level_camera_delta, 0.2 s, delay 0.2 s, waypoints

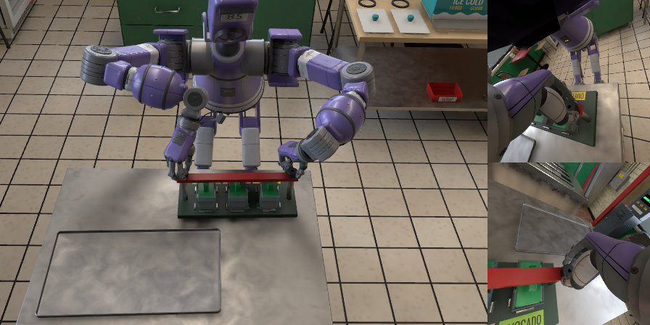R -146 1061 1033, 0 100 0, -49 0 -87, 22, tips 12 25 124, 24 60 125, 6 64 126, -10 40 60. L 171 1061 1050, 0 100 0, 58 0 -81, 22, tips 19 -26 124, 23 -63 125, 6 -63 126, -10 -40 60. Base. Camera 2019, 2 70 71, 100 -3 0

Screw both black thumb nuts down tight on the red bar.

R500500500500554500483t509530490i498487495m499483492r500501498 L499500500500554500483t496469488i498516495m499514494r500499498 B500500500
